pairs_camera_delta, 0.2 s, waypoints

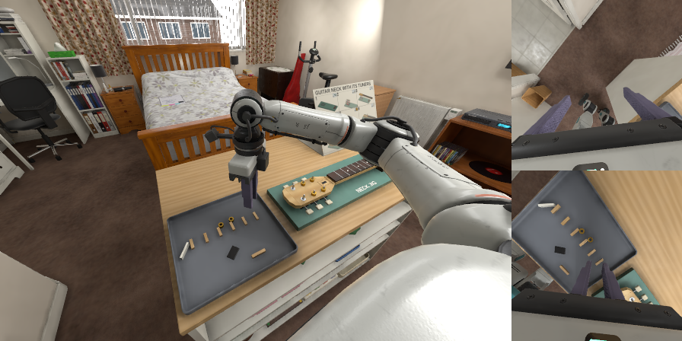R -15 82 508, 1 78 62, 32 -59 74, 26. L -470 181 209, 0 79 62, 17 -61 77, 128. Base. Camera 473, 0 -78 -62

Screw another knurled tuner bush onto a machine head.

R: position x=-45 y=+13 z=-7 rotation rx=+0.0 ry=-21.1 rz=-16.1 | L: position x=+0 y=+0 z=+0 rotation rx=+0.1 ry=+0.0 rz=+0.0
